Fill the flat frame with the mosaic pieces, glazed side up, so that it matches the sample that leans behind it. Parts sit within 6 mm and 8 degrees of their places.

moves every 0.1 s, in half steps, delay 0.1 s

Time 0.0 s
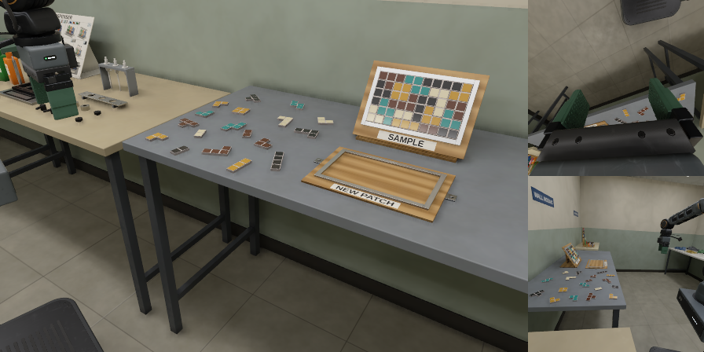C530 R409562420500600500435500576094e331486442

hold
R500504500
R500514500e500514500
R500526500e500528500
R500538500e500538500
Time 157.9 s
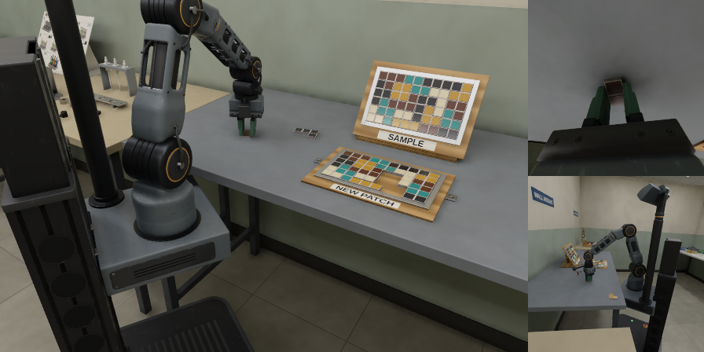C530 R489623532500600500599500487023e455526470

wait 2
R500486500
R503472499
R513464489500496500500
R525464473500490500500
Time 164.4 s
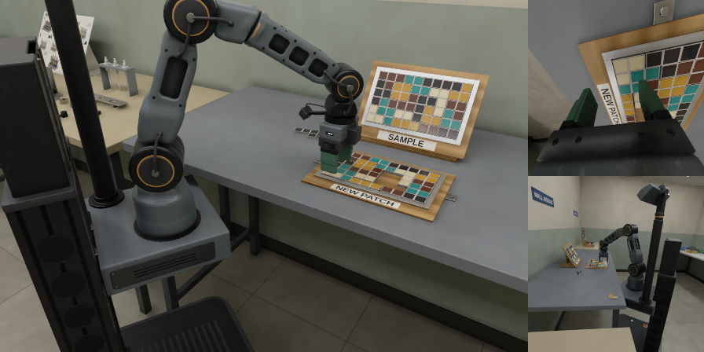C530 R538613463500600499557500582066e460524451

R387500561
R387500561501502503500
R385500562501502503500
R386500560502502501500
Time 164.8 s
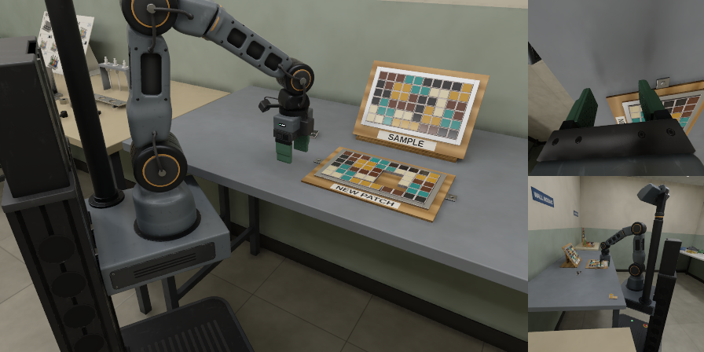C530 R513613477500600500559500581066e443522447

R387500561502502501500
R387500561501502503500
R386500563501504503500
R387500561
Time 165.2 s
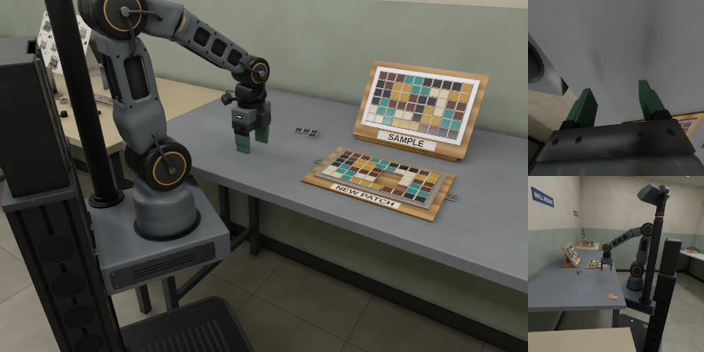C530 R488613491501600499560500580066e434523437

R386500560501502503500
R385500562501502503500
R385500565
R386500563501502503500
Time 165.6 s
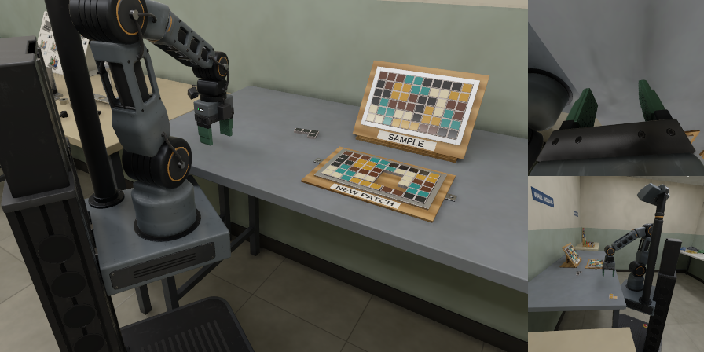C530 R463613504501600499562500579066e439523434

R386500563501504503500
R386498563
R386500563501502503500
R397508555501502503500
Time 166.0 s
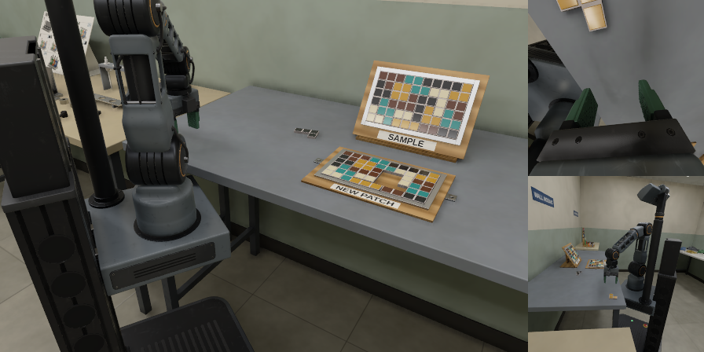C530 R438613518501600499563500577066e443522446

R413516547501502503500
R436516537
R461512523
R481508510
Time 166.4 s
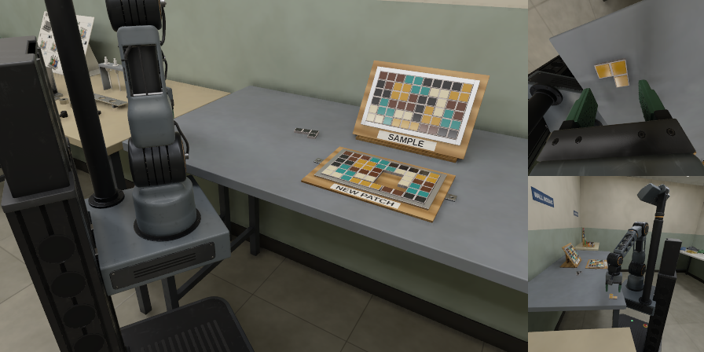C530 R422616527501600499564500577066e440522457

hold
R499500502
hold
R500502500
R502512501
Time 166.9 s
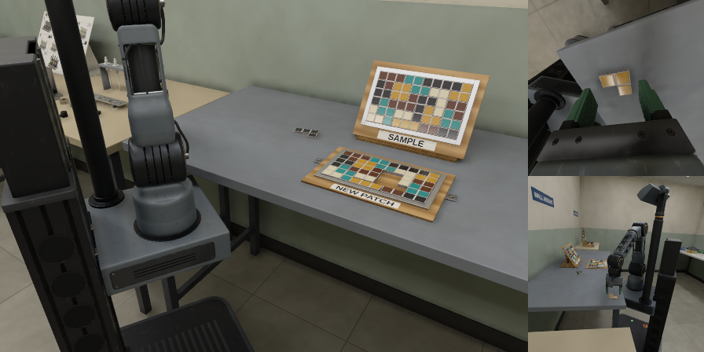C530 R421617527500600500564500577066e440522457

R502522501500498500500
R502526501
R500524500500498500489
R500516500
